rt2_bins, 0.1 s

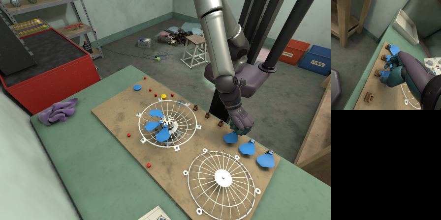R 324 219 59, 0 0 -100, 4 100 0, 16, tips 15 25 125, 15 68 126, 7 43 74, -10 41 66, -21 39 59. Base. Camera 795 263 626, -45 -48 -76, -70 71 -3

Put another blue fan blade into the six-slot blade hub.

0 128 128 125 128 128 128 212 128 128 128 128 128 128 128 128 128 128 128 128 128 128 128 128 128 128
